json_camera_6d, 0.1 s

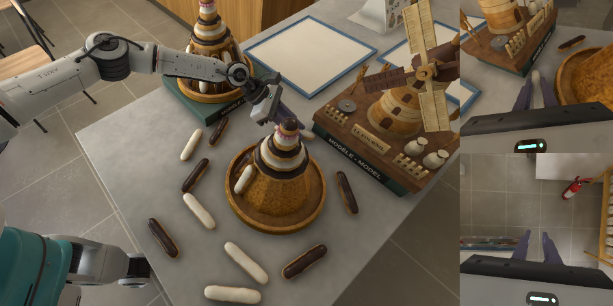R 23 460 56, 19 69 70, -84 48 -26, 32. L 210 -67 714, 74 54 39, -33 81 -49, 25. Base. Camera 608, -5 -53 -84
{"right": {"position": [0.023, 0.460, 0.056], "rotation": [0.515, 0.535, -0.670, -0.837, 0.482, -0.258], "gripper": 0.032}, "left": {"position": [0.210, -0.067, 0.714], "rotation": [0.581, -0.237, -0.779, -0.329, 0.807, -0.491], "gripper": 0.025}, "base": [0.000, 0.000, 0.000]}

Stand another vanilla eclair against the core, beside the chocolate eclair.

{"right": {"position": [0.023, 0.460, 0.055], "rotation": [0.514, 0.535, -0.670, -0.837, 0.483, -0.257], "gripper": 0.032}, "left": {"position": [0.197, -0.085, 0.694], "rotation": [0.609, -0.236, -0.757, -0.313, 0.806, -0.503], "gripper": 0.022}, "base": [0.000, 0.000, 0.000]}
